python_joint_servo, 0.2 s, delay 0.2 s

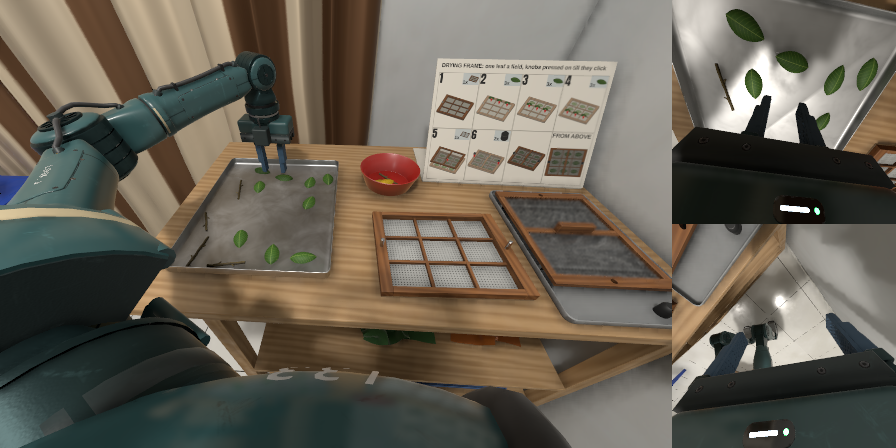R joints -27 125 24 106 118 -75 27, 418 -360 129, 0 0 -100, 0 -100 0, 110. L joints 82 66 -73 78 85 -98 36, 488 468 70, 0 0 -100, 43 -90 0, 36. Torso joints 275. Base. Head 32 44. Camera 99 43 407, 61 38 -70, 53 -85 0
right.servo_j([-0.476, 2.181, 0.414, 1.845, 2.063, -1.308, 0.479])
right.gripper.move(0.110)
left.servo_j([1.424, 1.154, -1.270, 1.359, 1.480, -1.718, 0.631])
left.gripper.move(0.036)
torso.move(0.275)
base.move(0.000, 0.000, 0.000)
head.move(0.558, 0.769)

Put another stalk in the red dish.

right.servo_j([-0.476, 2.182, 0.415, 1.844, 2.064, -1.309, 0.479])
left.servo_j([1.368, 1.323, -1.246, 1.344, 1.496, -1.688, 0.721])
head.move(0.555, 0.769)
